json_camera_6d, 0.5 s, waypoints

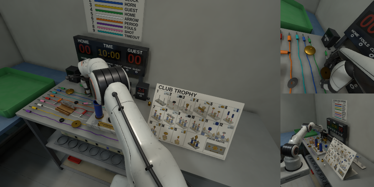R -389 -16 958, -8 78 62, -42 -59 69, 52, tips 21 30 177, 34 102 178, 9 103 177, -14 57 93, -31 56 85. Base. Camera 634, 8 -78 -62
{"arm": {"position": [-0.389, -0.016, 0.958], "rotation": [-0.903, 0.204, -0.379, -0.423, -0.587, 0.690], "gripper": 0.052, "thumb": [0.021, 0.030, 0.177], "index": [0.034, 0.102, 0.178], "middle": [0.009, 0.103, 0.177], "ring": [-0.014, 0.057, 0.093], "little": [-0.031, 0.056, 0.085]}, "base": [0.000, 0.000, 0.000]}

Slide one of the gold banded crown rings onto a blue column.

{"arm": {"position": [-0.389, -0.015, 0.959], "rotation": [-0.907, 0.198, -0.372, -0.414, -0.590, 0.693], "gripper": 0.029, "thumb": [0.021, 0.034, 0.176], "index": [0.033, 0.099, 0.178], "middle": [0.009, 0.096, 0.177], "ring": [-0.014, 0.057, 0.093], "little": [-0.030, 0.056, 0.084]}, "base": [0.000, 0.000, 0.000]}
